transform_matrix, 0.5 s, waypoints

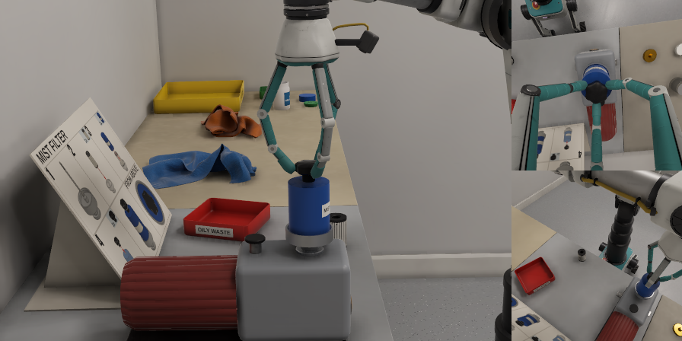R 449 273 264, 0 1 -100, 63 78 1, 34, tips 0 -24 199, 20 11 199, -20 11 199. Camera 508 1305 577, 1 -96 -30, -100 0 -3
matrix: -0.780 0.625 0.003 0.449 0.625 0.780 0.006 0.273 0.001 0.007 -1.000 0.264; gripper: 0.034; thumb: 0.000 -0.024 0.199; index: 0.020 0.011 0.199; middle: -0.020 0.011 0.199

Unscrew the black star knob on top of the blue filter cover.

matrix: 0.109 0.994 0.005 0.449 0.994 -0.109 0.002 0.274 0.003 0.005 -1.000 0.262; gripper: 0.040; thumb: 0.000 -0.027 0.199; index: 0.023 0.013 0.198; middle: -0.024 0.013 0.199
